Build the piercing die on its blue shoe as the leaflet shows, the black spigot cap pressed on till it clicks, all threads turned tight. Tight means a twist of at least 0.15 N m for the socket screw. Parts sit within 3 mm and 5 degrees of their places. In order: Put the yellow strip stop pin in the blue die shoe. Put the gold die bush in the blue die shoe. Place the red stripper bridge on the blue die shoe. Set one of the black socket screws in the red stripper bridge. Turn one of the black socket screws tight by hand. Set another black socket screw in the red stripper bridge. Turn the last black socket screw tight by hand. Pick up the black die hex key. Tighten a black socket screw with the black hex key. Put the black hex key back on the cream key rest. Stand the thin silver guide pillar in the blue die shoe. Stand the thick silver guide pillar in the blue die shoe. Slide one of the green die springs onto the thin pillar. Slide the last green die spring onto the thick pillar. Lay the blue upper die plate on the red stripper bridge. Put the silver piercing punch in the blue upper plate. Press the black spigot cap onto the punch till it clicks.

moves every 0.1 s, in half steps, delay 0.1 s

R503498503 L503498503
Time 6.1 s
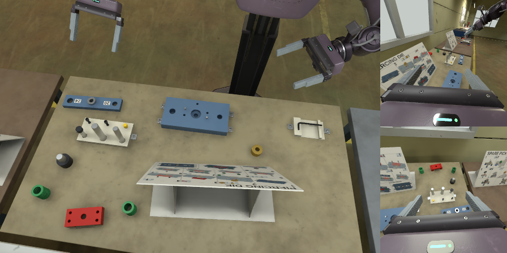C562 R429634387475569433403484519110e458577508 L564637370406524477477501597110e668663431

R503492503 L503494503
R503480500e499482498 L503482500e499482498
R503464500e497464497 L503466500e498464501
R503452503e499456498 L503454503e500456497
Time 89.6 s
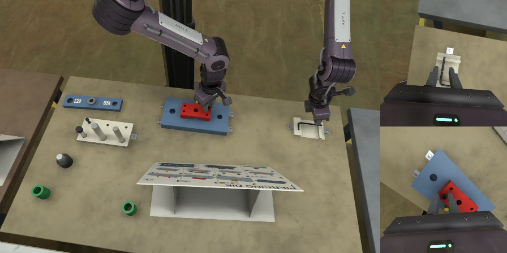C562 R516708382500600500430500428020e459591375 L619710371534594499496500400026e602608437

R498498501502394499500e500500500
R498500504502394499500e500500500
R498498501500394500500e501506502
R497498500500394500500e501504502
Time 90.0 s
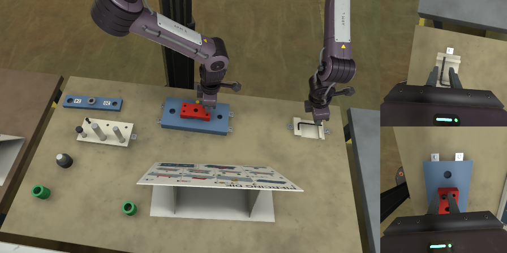C562 R515708382500600500505500400020e458591374 L619710371534594499496500400026e603608438

R498500501500394500500e507496502
R498498501500394500500e503498500
R498498501500394500500
R496498501500402500500
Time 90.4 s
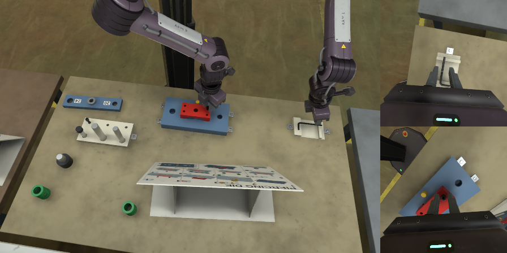C562 R516708382500600500576500435020e458591374 L619710371534594499496500400026e602608437

R497498503500438500500
hold
hold
R497498500500500500479
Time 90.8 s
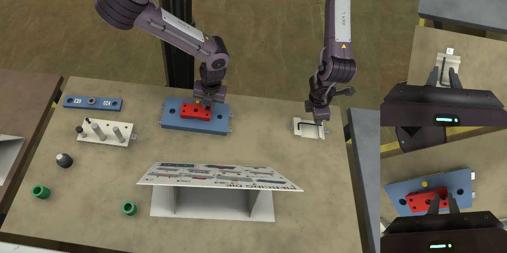C562 R516708382500600500597500477020e461587375 L619710371534594499496500400026e603608438

hold
hold
hold
hold
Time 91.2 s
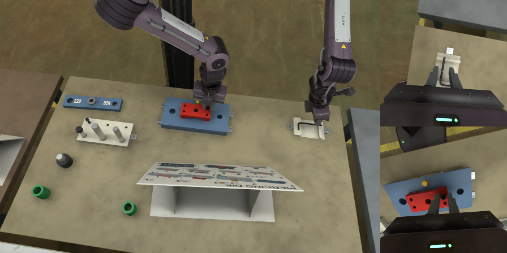C562 R515708382499600500597501477013e461587375 L619710371534594499496500400026e603608438

hold
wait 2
R500498503499546498500
R500498503499590498500
R500498503500606497500
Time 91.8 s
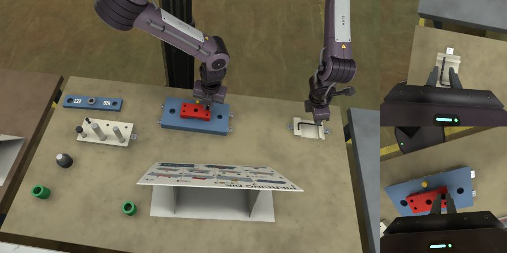C562 R515708382499600500593501464011e460589375 L619710371534594499496500400026e603608438

R498498501500608497500
R498498501500606497500
R498498501499606498500
R498498501500606500500
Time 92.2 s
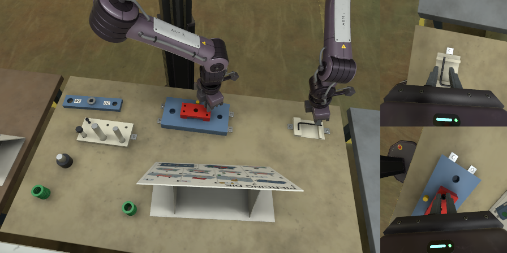C562 R515708382500600500538500407011e454597374 L619710371534594499496500400026e603608438

R497498503500606500500
R498498504499606498500
R497498503499606498500
R498498504500606500500
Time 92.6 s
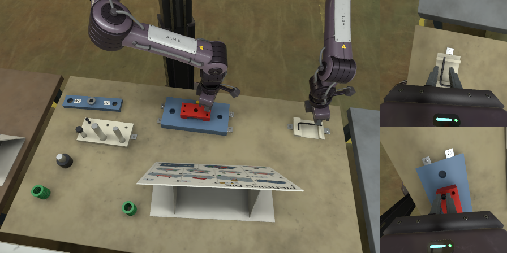C562 R515708382500600500459500409011e450604375 L619710371534594499496500400026e603608438

R498500504500606500500
R498500504500606500500
R498500504500606500500
R498500504500606500500
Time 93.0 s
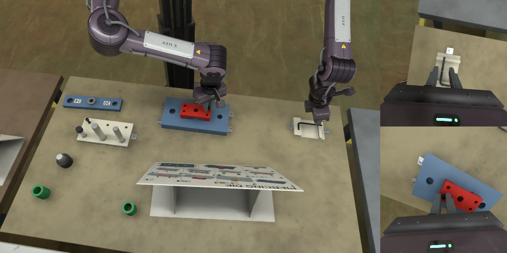C562 R515708382500600500405500468011e447612377 L619710371534594499496500400026e603608438

R498500504500606500500e498510507
R498500504500606500500e503500503
R498500504500606500500e504496499
R498500504499606498500
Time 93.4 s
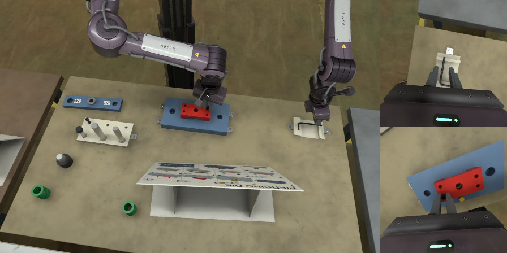C562 R515708382500600500412500547011e446615379 L619710371534594499496500400026e602608437

R498500504500606500500e501502502
R498500504502604499500e504496499
R498500504500604500500e502496499
R498500504500606500500e501504502
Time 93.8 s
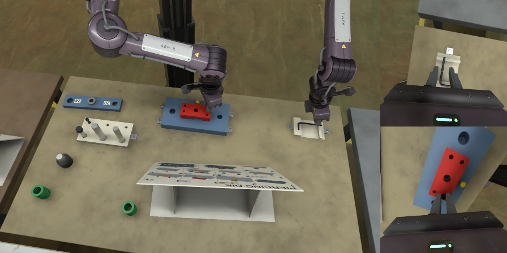C562 R515708382500600500473500596011e446615379 L619710371534594499496500400026e602608437

R498500504500606500500e501502502
R498500504499606498500e502496499
R498500504499600498510e502498499
R497500503500562500509
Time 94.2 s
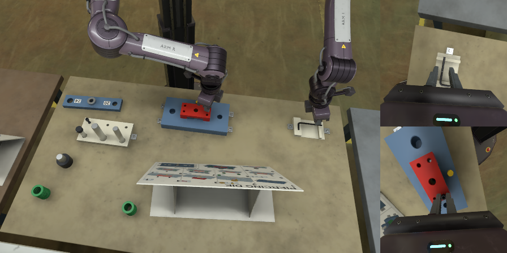C562 R515708382500600500551500586011e446615379 L619710371534594499496500400026e602608437

hold
R498498501
hold
hold
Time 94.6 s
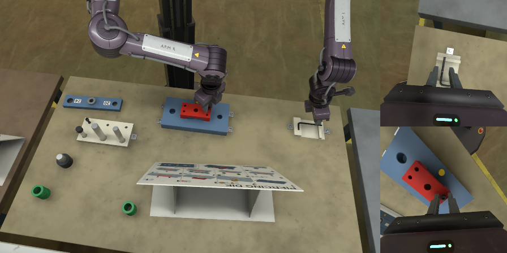C562 R515709382499600500573501569020e446615379 L619710371534594499496500400026e603608437

hold
hold
R498498501500456500500
R497498503502410499500
R497498503502396499500e511470488
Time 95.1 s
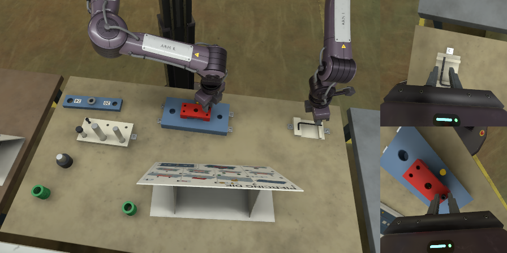C562 R516708382499600500562500578020e446614379 L619710371534594499496500400026e602608437

R497500500500394500500
R498498501500394500500
R497498503500394500500
R497498503499394498500e516464492
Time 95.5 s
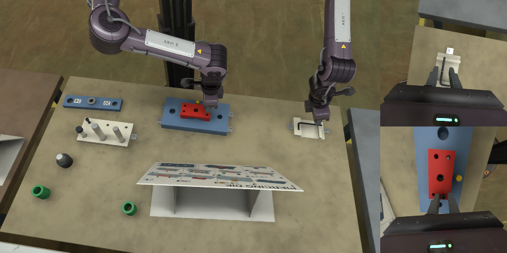C562 R516708382500600500487500599020e449608376 L619710371534594499496500400026e602608437

R497498503500394500500
R498498501500394500500
R497500500500394500500
R498498501500394500500
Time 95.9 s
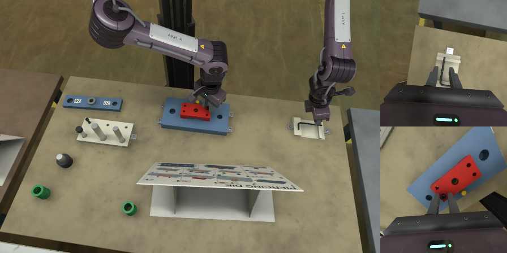C562 R516708382500600500419500558020e452601375 L619710371534594499496500400026e602608437

R498498501500394500500e524462498
R497498503500394500500
R496498501500394500500e517478502
R498498501502396499500e506490501
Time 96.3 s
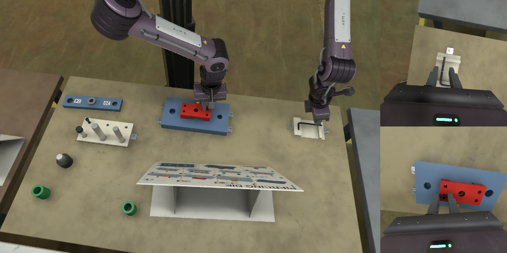C562 R515709382499600500402499480020e457593374 L619710371534594499496500400026e603608437

R496500501502394499500e503498500
R497498503500394500500e497504500
R498498501500394500500e501506502
R498498501500394500500e504500502
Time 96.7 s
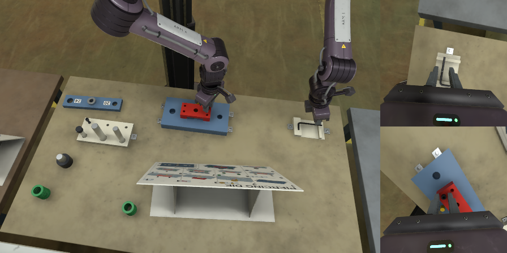C562 R515708382500600500447500415020e458592374 L619710371534594499496500400026e602608437

R498498501500394500500e507498502
R497500503500394500500e500500500
R498498501502394499500e503500500
R497498500500394500500e500498500
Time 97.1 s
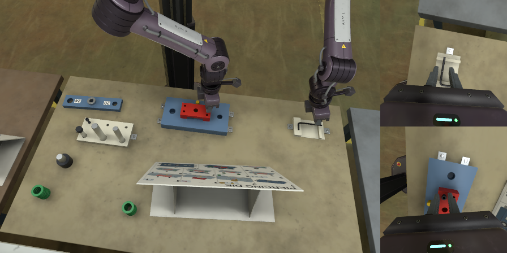C562 R516709382500600500525500403020e458592375 L619710371534594499496500400026e602608437

R497498500500394500500e501504502
R497500503500394500500
R497498503500402500500
R497498503500440500500
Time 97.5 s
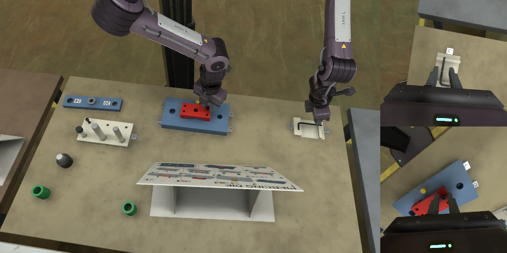C562 R516708382500600500587500452020e459591375 L619710371534594499496500400026e602608437

R498498501500480500500
hold
R496500501500500500480
hold
